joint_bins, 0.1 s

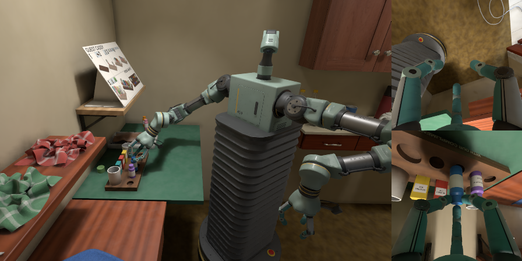R joints 38 42 -42 114 58 -109 31, 572 -291 914, 61 -16 -77, 56 77 29, 17, tips 0 -19 146, 17 9 146, -10 6 143. L joints 25 96 -53 138 95 -79 -50, 245 416 904, 0 0 -100, 50 87 0, 60, tips 0 38 146, 33 -19 146, -33 -19 146. Torso joints 410. Base. Camera 857 648 1511, -52 -74 -43, -82 57 4

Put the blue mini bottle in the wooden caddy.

128 128 128 128 127 129 128 2 128 128 128 128 128 128 128 128 128 128 128 128 128 128 128 128 107 128 128 128 128 128 128 128 128 128 128 128 128 128
